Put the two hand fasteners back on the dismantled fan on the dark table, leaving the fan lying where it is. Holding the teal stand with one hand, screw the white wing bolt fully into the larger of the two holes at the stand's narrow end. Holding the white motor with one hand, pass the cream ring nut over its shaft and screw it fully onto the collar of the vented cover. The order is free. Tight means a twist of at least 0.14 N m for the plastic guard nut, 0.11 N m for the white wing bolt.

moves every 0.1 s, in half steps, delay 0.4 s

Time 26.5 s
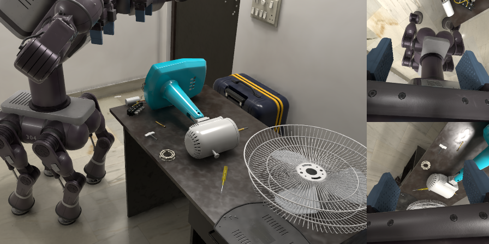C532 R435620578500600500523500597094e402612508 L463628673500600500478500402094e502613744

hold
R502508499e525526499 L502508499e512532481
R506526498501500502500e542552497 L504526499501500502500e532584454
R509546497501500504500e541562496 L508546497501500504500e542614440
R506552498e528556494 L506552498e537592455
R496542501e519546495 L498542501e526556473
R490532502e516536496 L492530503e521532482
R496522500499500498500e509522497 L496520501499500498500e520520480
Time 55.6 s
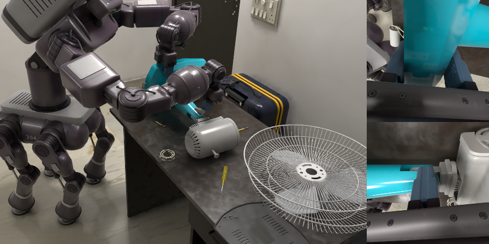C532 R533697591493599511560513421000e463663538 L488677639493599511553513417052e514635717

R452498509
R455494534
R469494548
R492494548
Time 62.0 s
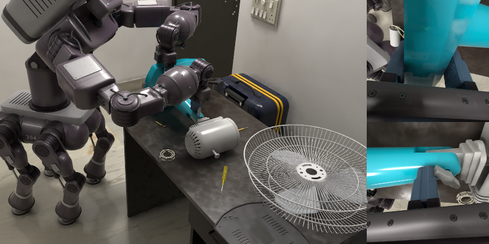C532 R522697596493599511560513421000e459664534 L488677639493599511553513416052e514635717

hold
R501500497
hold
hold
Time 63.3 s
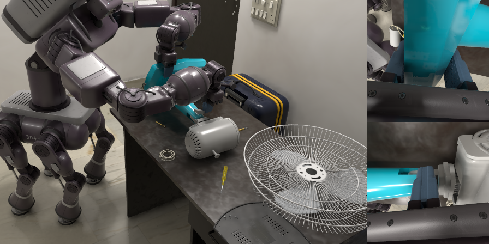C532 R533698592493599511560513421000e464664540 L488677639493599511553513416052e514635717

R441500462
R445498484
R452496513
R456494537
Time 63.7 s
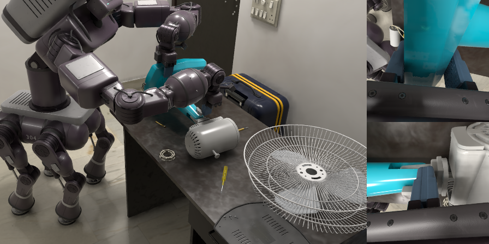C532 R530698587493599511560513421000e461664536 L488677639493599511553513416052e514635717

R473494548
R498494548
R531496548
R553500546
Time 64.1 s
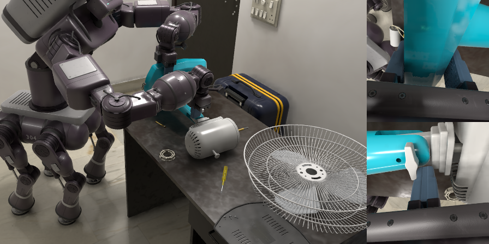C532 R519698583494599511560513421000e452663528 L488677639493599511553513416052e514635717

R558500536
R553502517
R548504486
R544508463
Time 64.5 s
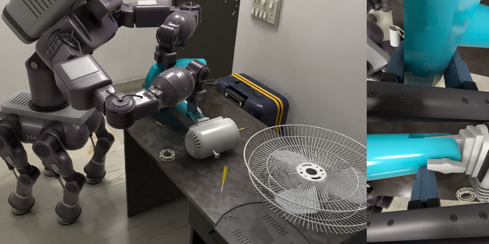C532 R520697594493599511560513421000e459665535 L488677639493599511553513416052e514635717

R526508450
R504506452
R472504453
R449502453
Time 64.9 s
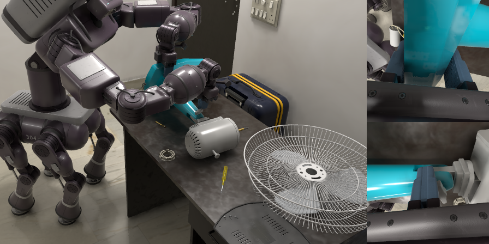C532 R530698595493599511560513421000e464664540 L488677639493599511553513416052e514635717

R439500463
R444498482
R452496513
R456494537
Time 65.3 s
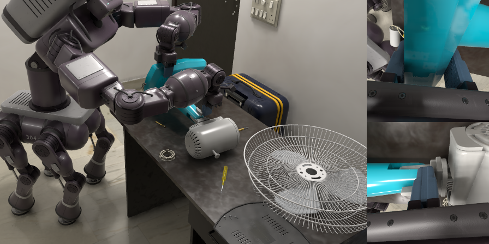C532 R531699587493599511560513421000e461664536 L488677639493599511553513416052e514635717

R474494550
R498496548e524500519 L500500500
R530498547
R551498547
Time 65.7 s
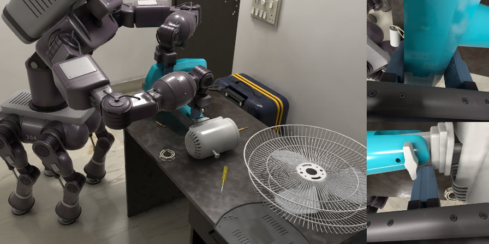C532 R519698583494599511560513421000e452663528 L488677639493599511553513416052e514635717

R559498538
R550500520
R531490503
R511480494500500500538
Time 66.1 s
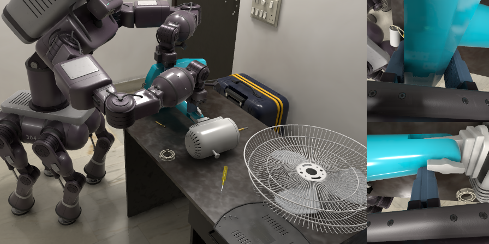C532 R518697593493599511560513421000e457664531 L488677639493599511553513416052e515636717

R488482466
R475494443
R477500449
hold
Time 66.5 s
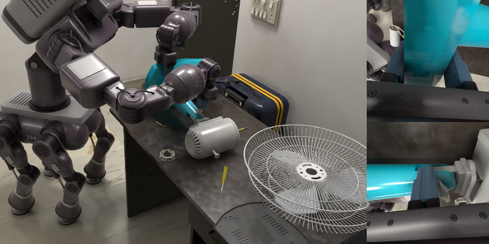C532 R528696598493599511560513421000e464663539 L488677639493599511553513416052e515636717

R500500500
hold
hold
R500500500
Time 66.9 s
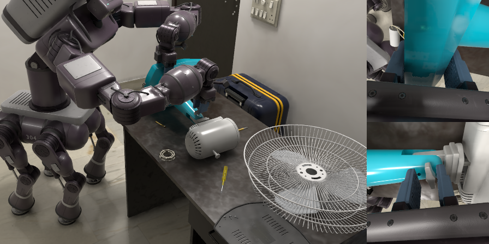C532 R524694589493599511560513421038e459662533 L488677639493599511552513416052e515636717

R499502498
R497506497501494497500
R494512496501490497496
R495518498
R498522501
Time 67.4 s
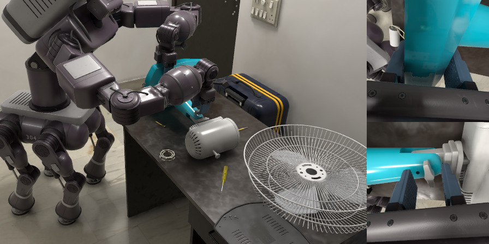C532 R525694589493599511560513421038e459662533 L488677639493599511553513416052e515636717

hold
R500504500500500500496
R500500500
R500500500500506500496
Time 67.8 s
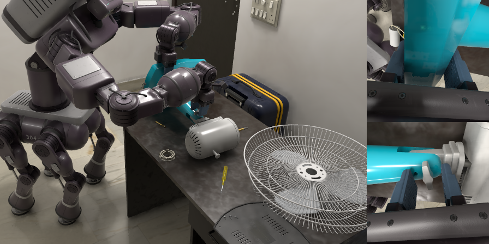C532 R524697589493599511564513424038e458663532 L488677639493599511552513416052e515636717

R500500500498536505500
R500500500495570508496
R500500500493590511500
R500500500493594511496
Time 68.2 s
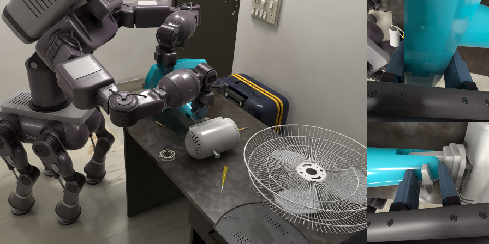C532 R524698589493599511563513423026e458664532 L488677639493599511552513416052e515636717

R500500500493594511500
R500502500493594511496
R500500500494592513500
R500500500494592513496
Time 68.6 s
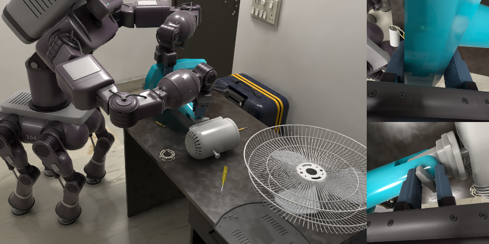C532 R524698589493599511510512401018e458665533 L488677639493599511553513416052e515636717

R500500500493594511500
R500500500493592511500
R500500500495584510506
R500500500496572508500
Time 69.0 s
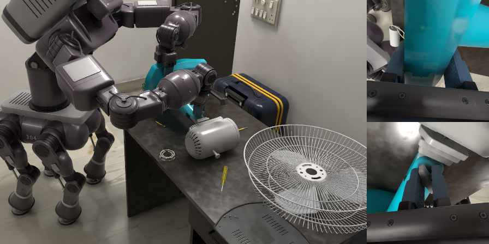C532 R524698589493599511454507412014e458666533 L488677639493599511553513416052e515636717

R500500500496562508500
R500500500498552505500
R500500500497534503506
R501500497499518503506
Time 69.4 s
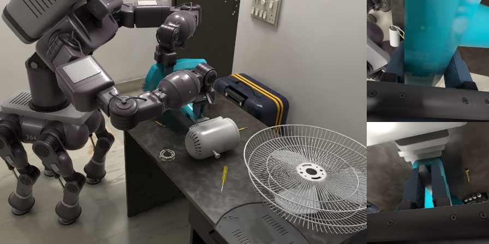C532 R524699589493599511408498460014e458668534 L488677639493599511552513416052e515636717

R501500497499512503506
hold
R499500498500506500506
hold
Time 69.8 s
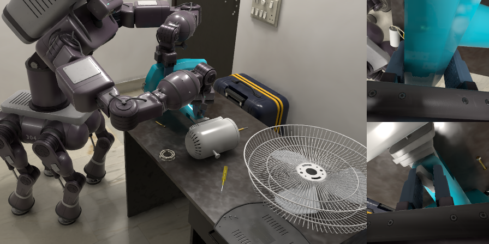C532 R524698589493599511402496479019e458668534 L488677639493599511552513416052e515636717

hold
R499500498500506500525
hold
R500500500500502500500
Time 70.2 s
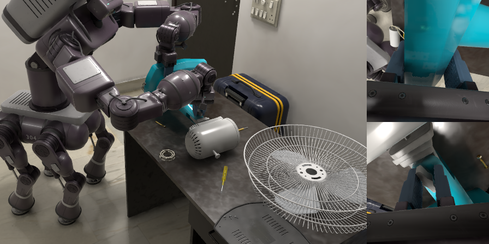C532 R524699589493599511402495481021e458668534 L488677639493599511552513416052e515636717

hold
hold
hold
R497484492
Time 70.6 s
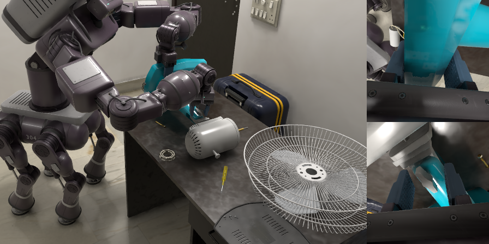C532 R524699589493599511402495483046e457668534 L488677639493599511552513416052e515636717

R491454482e494468483
R482438468510486498500e477446461
R470446464528462494500e455458448
R465466462543446489500
R463478464549440484500
R466484466550440475500
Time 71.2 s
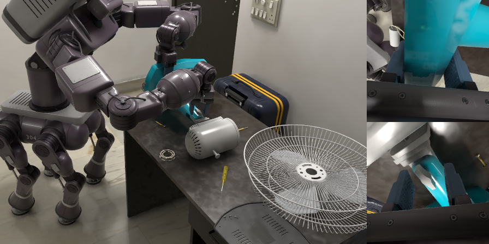C532 R523695587493599511402495483046e457666532 L488677639493599511552513416052e515636717

R469488469550442467500
R470492471549448459532
R473496472549452452500
R472500470546458445500
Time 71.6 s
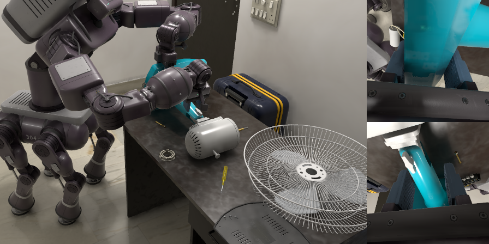C532 R515686579493592538416515448046e442662520 L488677639493599511552513416052e515636717

R474502471541464438500
R473502472535472432500
R474504471531478427500
R476508468523484423500e419570506
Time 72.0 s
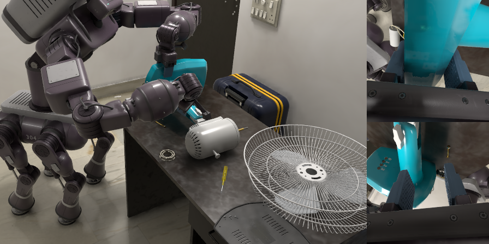C532 R509684573499575566450557435047e427667514 L488677639493599511552513416052e515636717

R478514468515492420500
R478516468506498419500
R478520468499504417500
R478524468489510419500
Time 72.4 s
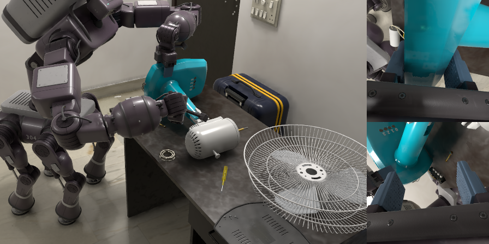C532 R504685566517552584498585447078e410678512 L488677639493599510552513416052e514636717

R479530465480516422500
R481534465471520427500
R481542466463522433500
R483548470459522440500
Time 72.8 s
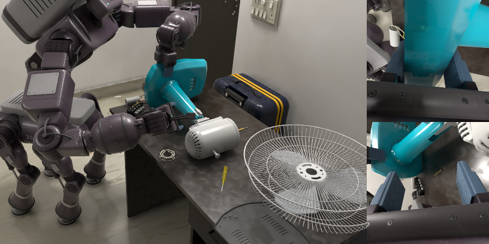C532 R499689559542533585546573449078e393695519 L488677639493599510552513416052e514636717

R487554475459520453500
R491554482467516467500
R494552489480510482500e479534542
R496540495490504491500
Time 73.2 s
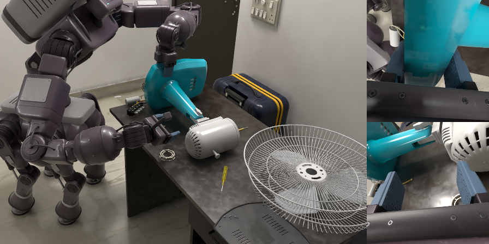C532 R495696552567523571565529430078e379709530 L488677639493599511552513416052e514636717

R499522498
hold
hold
hold
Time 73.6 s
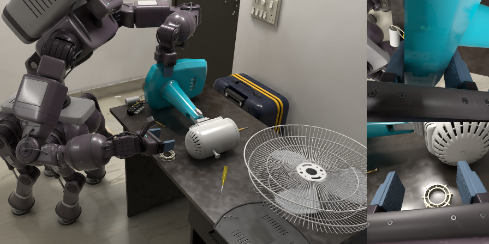C532 R493706549577521560561502421078e374714537 L488677639493599511552513416052e515636717

hold
R508516505 L500500500503498501530
R516532509500502500500
R519542510
R515544507 L500496500
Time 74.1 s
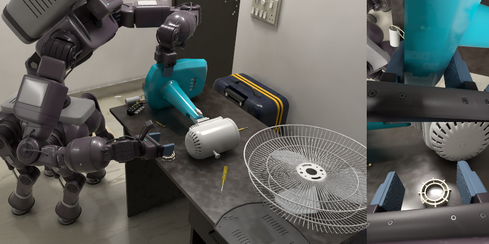C532 R493709549578521559561500421078e373716539 L488677639493599510552513416052e515636717

R513536506 L504468488
R508528504501500502494 L512440470499500498500
R503514501 L523434436496500495500e497454450
L535448408490498489500e494462432
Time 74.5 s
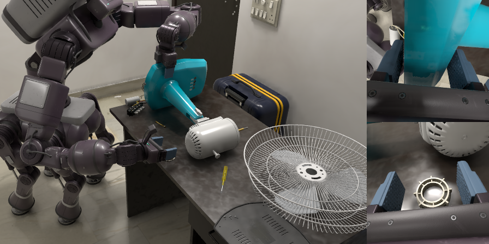C532 R495715550578521559560500420078e375718541 L488677639493599511553513416073e515636717

L544470388474498475500
R500502500500500500494 L545494383463496463500
L544508392457496458500
R500500500500500500494 L539514403456496456494
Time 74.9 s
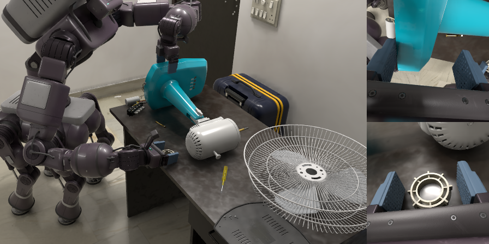C532 R497720551578521559560500420072e377719543 L492665628496600508554509416083e514628707

R500500500 L540522411454496455500
R502504499500500500494 L540540411454496455500
L543562409456496455500
L547580408457496454494e497560458
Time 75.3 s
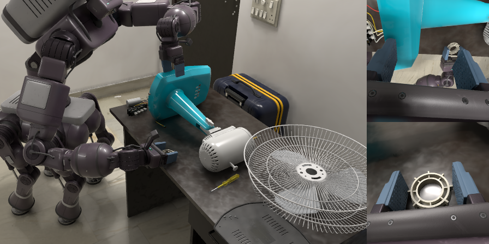C532 R497720551578521559560500420060e377720543 L499664608519597485554477419082e513628699

R505510496 L508510497503500503500e501500502
L506514515513502512500
L502508516505502502509
R502500499
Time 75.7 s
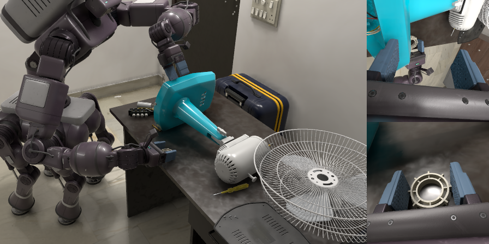C532 R496719552578521559560499420060e377719544 L505659591547578458544439435077e512629692

L501506497
hold
L501510502
R500500500500500500518
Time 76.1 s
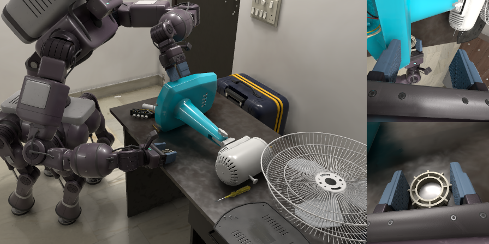C532 R496721551578521559560500420060e376720544 L506660591544581460546442433072e512629691

hold
L501512502
hold
hold
hold
